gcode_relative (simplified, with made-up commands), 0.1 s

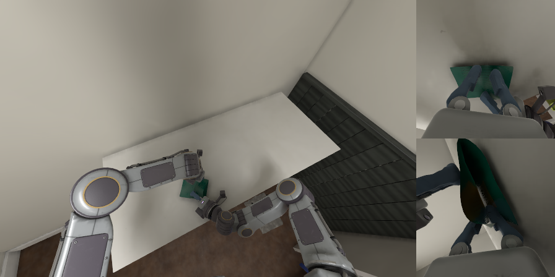R 321 46 938, 65 63 -42, -30 -29 -91, 1. L 392 27 959, 2 -5 -100, -56 -83 3, 16. Base. Head -6 60. Camera 226 -7 1602, 49 -5 -87, -10 -99 0

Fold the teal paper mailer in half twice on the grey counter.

T1 G91 G1 X0.0 Y0.0 Z0.0 A0.0 B0.0 C0.0 S0.0
T2 G91 G1 X-0.8 Y-0.9 Z0.7 A-0.9 B-0.8 C-3.7 S15.9
